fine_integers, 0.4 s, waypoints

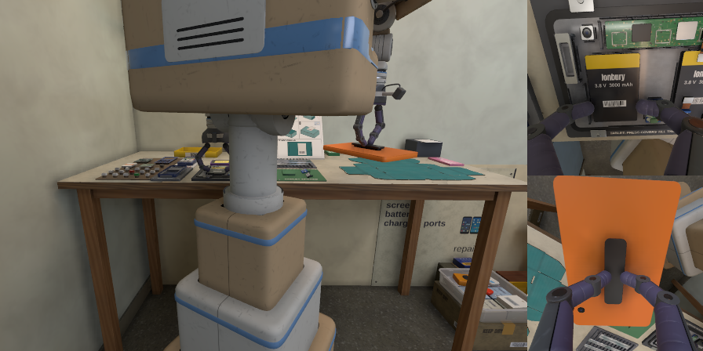R 333 -165 939, 0 0 -100, -87 50 0, 10, tips 0 -13 144, 0 14 145. L 227 283 816, 0 0 -100, 50 -86 0, 48, tips 0 32 132, 0 -32 132. Base. Camera -453 -287 1029, 84 48 -25, 50 -87 1
33251,-16550,93894,-15678,27185,-20,987,0,-1272,14359,0,1375,14487,22656,28334,81557,-30320,-8172,-26,4759,0,3211,13157,0,-3209,13175,0,0,0

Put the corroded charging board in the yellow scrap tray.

33273,-16569,93859,-15557,27312,-38,0,0,2291,11879,0,-3476,10321,22656,28334,81757,-30302,-8181,-107,5147,0,3410,13448,0,-3415,13475,-47,58,-2
